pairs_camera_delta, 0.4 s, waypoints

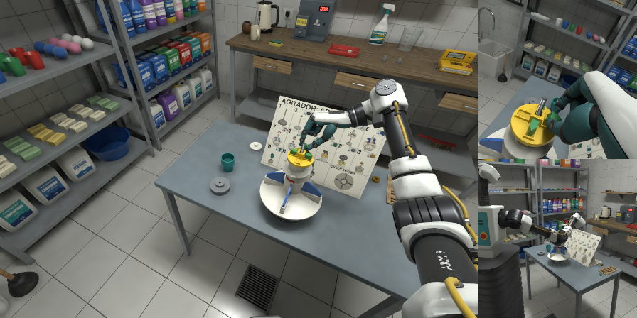R 203 -45 692, -46 73 50, -82 -56 7, 1, tips 15 35 124, 16 57 126, 6 45 63, -10 43 56, -22 42 50. Base. Head -18 42. Camera 733, 1 -72 -70

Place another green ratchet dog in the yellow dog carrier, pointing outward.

position x=+1 y=+9 z=+5 rotation rx=+0.3 ry=+2.0 rz=+2.0 grip=-1 thumb thumb_x=+1 thumb_y=+11 thumb_z=-4 index index_x=+2 index_y=-11 index_z=-4 middle middle_x=+0 middle_y=+0 middle_z=+0 ring ring_x=+0 ring_y=-1 ring_z=+0 little little_x=+1 little_y=+0 little_z=+0 | base forward=+0 left=+0 turn_left=+0.0
